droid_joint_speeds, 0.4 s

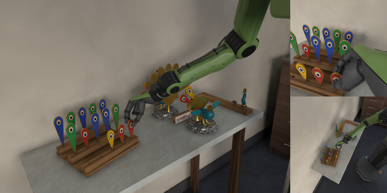R joints -20 35 88 -25 87, 413 -412 891, 43 27 -86, 61 -79 6, 15, tips 15 32 125, 24 62 126, 7 62 126, -10 40 66. Torso joints 900. Base. Camera 452 405 1317, -11 -92 -37, -99 15 -6

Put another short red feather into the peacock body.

[0.00, 0.00, 0.00, 0.00, 0.00, 1.00, 0.000, 0.010, 0.000, 0.000, -0.017, 0.001, 0.000, -0.014, 0.000, 0.000, 0.000, 0.000, 0.000, 0.000, 0.000, 0.000]
